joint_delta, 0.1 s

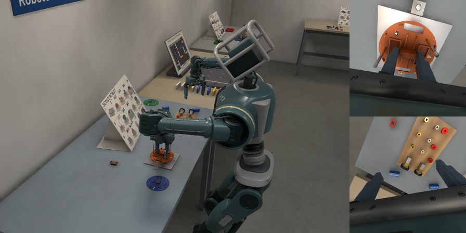R joints 114 83 -108 118 -85 94 -105, 360 -383 1020, 0 0 -100, 65 76 0, 110. L joints 97 27 -114 110 -91 68 -7, 388 78 894, 0 0 -100, -100 0 0, 37. Torso joints 414. Base. Camera -77 1322 1819, 27 -84 -48, -94 -33 4

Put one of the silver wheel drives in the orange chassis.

R495495497493497493515500 L506502504503506505499509 B500500500
